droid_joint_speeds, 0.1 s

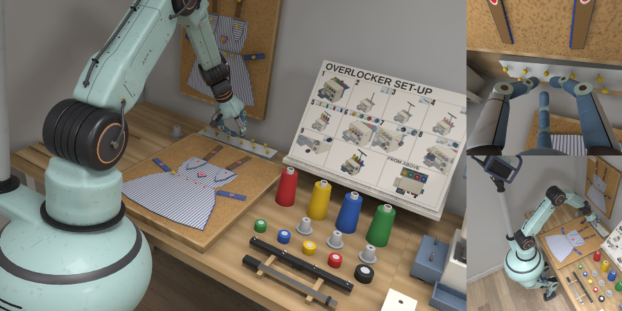R joints -5 36 97 -49 22 -10, 602 -10 54, 40 -23 -89, 53 85 2, 22, tips 0 -19 147, 16 9 146, -16 9 147. Torso joints 262. Base. Camera -525 -574 668, 78 40 -49, 50 -86 9

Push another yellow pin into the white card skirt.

[0.03, 0.11, -0.31, 0.87, 0.34, -0.26, 0.85, 0.000, 0.000, 0.000, 0.000, 0.000, 0.000, 0.000, 0.000, 0.000, 0.000, 0.000, 0.000, 0.00]
